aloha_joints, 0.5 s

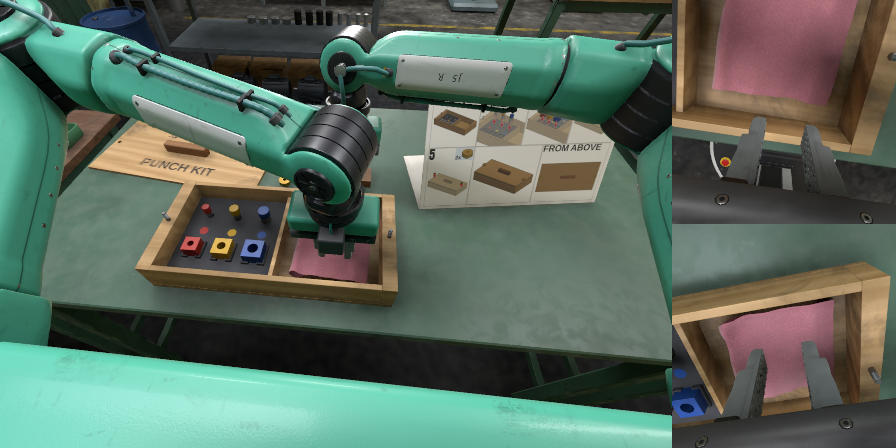R joints 99 14 -94 94 -74 88 78, 526 31 932, -13 1 -99, 0 -100 -1, 30. L joints 102 23 -93 132 93 -87 108, 371 33 933, 12 0 -99, 0 -100 0, 30. Torso joints 537. Base. Head 6 53. Camera 129 8 1320, 60 6 -80, 10 -100 0
[1.781, 0.404, -1.616, 2.302, 1.627, -1.511, 1.891, 0.27, 1.724, 0.249, -1.648, 1.636, -1.299, 1.542, 1.369, 0.27, 0.537, 0.000, 0.000, 0.000, 0.099, 0.919]

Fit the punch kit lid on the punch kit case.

[1.776, 0.450, -1.618, 2.301, 1.624, -1.514, 1.800, 0.30, 1.728, 0.285, -1.648, 1.666, -1.302, 1.543, 1.364, 0.27, 0.537, 0.000, 0.000, 0.000, 0.098, 0.919]
